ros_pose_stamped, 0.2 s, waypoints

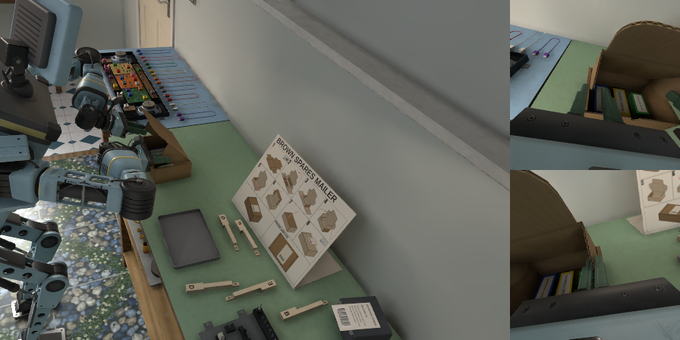R 555 -108 99, 96 0 -28, 0 -100 -1, 2. L 517 82 111, 92 -3 -39, -3 -100 -1, 26. Base. Camera 174 -1268 1017, 44 66 -61, 88 -45 14
right_pose: {position: {x: 0.5547, y: -0.1078, z: 0.0995}, orientation: {x: -0.801, y: 0.003, z: -0.599, w: 0.003}}
right_gripper: {position: 0.0024}
left_pose: {position: {x: 0.5173, y: 0.0822, z: 0.1110}, orientation: {x: 0.834, y: -0.017, z: 0.551, w: 0.004}}
left_gripper: {position: 0.0258}
base: {forward: 0.0000, left: 0.0000, turn_left: 0.000}

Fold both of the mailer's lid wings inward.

right_pose: {position: {x: 0.5557, y: -0.1084, z: 0.0993}, orientation: {x: -0.799, y: 0.005, z: -0.601, w: -0.002}}
right_gripper: {position: 0.0031}
left_pose: {position: {x: 0.5178, y: 0.1101, z: 0.1259}, orientation: {x: 0.896, y: -0.076, z: 0.437, w: -0.003}}
left_gripper: {position: 0.0348}
